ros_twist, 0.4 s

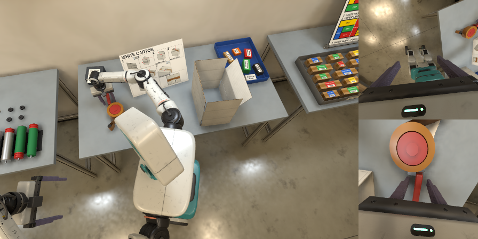R 532 -482 25, -3 4 -100, 88 47 -1, 60. L 437 157 395, -23 -19 -95, 16 -97 16, 128. Base. Camera -23 160 1264, 5 -42 -91, -99 -13 1

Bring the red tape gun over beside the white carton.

right_twist: {linear: {x: 0.000, y: 0.000, z: -0.016}, angular: {x: 0.00, y: 0.00, z: 0.00}}
right_gripper: {position: 0.060}
left_twist: {linear: {x: 0.000, y: 0.000, z: 0.000}, angular: {x: 0.00, y: 0.00, z: 0.00}}
left_gripper: {position: 0.128}
cmd_vel: {linear: {x: 0.000, y: 0.000}, angular: {z: 0.000}}
